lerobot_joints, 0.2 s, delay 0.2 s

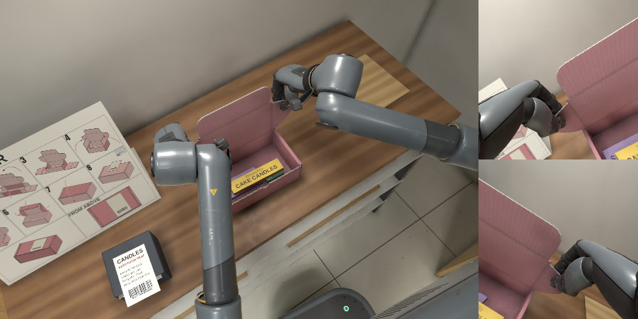R joints 27 30 -40 106 15 -70 52, 611 -72 172, 8 15 -99, 99 7 9, 0, tips 17 37 123, 24 53 125, 6 52 124, -13 40 66. L joints 10 14 -15 111 5 -75 29, 592 185 169, 10 -14 -99, -99 -8 -9, 0, tips 17 -38 123, 24 -52 124, 6 -52 125, -13 -40 65. Torso joints 762. Base. Camera 158 201 858, 46 -15 -88, -43 -90 -7
{"right_j1.pos": 27.1, "right_j2.pos": 30.1, "right_j3.pos": -39.9, "right_j4.pos": 105.7, "right_j5.pos": 14.9, "right_j6.pos": -69.5, "right_j7.pos": 52.0, "right_grip.pos": 0, "right_thumb_x.pos": 17.1, "right_thumb_y.pos": 37.4, "right_thumb_z.pos": 123.3, "right_index_x.pos": 24.0, "right_index_y.pos": 52.6, "right_index_z.pos": 124.8, "right_middle_x.pos": 5.6, "right_middle_y.pos": 52.2, "right_middle_z.pos": 124.4, "right_ring_x.pos": -13.1, "right_ring_y.pos": 40.1, "right_ring_z.pos": 65.8, "left_j1.pos": 10.5, "left_j2.pos": 13.7, "left_j3.pos": -14.6, "left_j4.pos": 110.8, "left_j5.pos": 4.8, "left_j6.pos": -75.3, "left_j7.pos": 29.4, "left_grip.pos": 0, "left_thumb_x.pos": 16.8, "left_thumb_y.pos": -38.0, "left_thumb_z.pos": 122.7, "left_index_x.pos": 24.0, "left_index_y.pos": -52.5, "left_index_z.pos": 123.8, "left_middle_x.pos": 5.6, "left_middle_y.pos": -51.8, "left_middle_z.pos": 124.5, "left_ring_x.pos": -13.1, "left_ring_y.pos": -40.0, "left_ring_z.pos": 64.7, "t1.pos": 761.7, "forward.pos": 0.0, "left.pos": 0.0, "turn_left.pos": 0.0}

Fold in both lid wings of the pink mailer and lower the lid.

{"right_j1.pos": 27.0, "right_j2.pos": 30.1, "right_j3.pos": -40.0, "right_j4.pos": 105.6, "right_j5.pos": 14.7, "right_j6.pos": -69.4, "right_j7.pos": 52.1, "right_grip.pos": 0, "right_thumb_x.pos": 21.0, "right_thumb_y.pos": 65.7, "right_thumb_z.pos": 109.6, "right_index_x.pos": 23.0, "right_index_y.pos": 37.1, "right_index_z.pos": 117.8, "right_middle_x.pos": 5.6, "right_middle_y.pos": 38.5, "right_middle_z.pos": 116.8, "right_ring_x.pos": -13.2, "right_ring_y.pos": 40.1, "right_ring_z.pos": 60.6, "left_j1.pos": 11.8, "left_j2.pos": 23.4, "left_j3.pos": -20.0, "left_j4.pos": 111.6, "left_j5.pos": 9.6, "left_j6.pos": -73.4, "left_j7.pos": 38.1, "left_grip.pos": 0, "left_thumb_x.pos": 20.8, "left_thumb_y.pos": -65.7, "left_thumb_z.pos": 110.4, "left_index_x.pos": 23.0, "left_index_y.pos": -39.4, "left_index_z.pos": 117.6, "left_middle_x.pos": 5.6, "left_middle_y.pos": -36.7, "left_middle_z.pos": 115.7, "left_ring_x.pos": -13.2, "left_ring_y.pos": -40.0, "left_ring_z.pos": 60.0, "t1.pos": 762.6, "forward.pos": 0.0, "left.pos": 0.0, "turn_left.pos": 0.0}
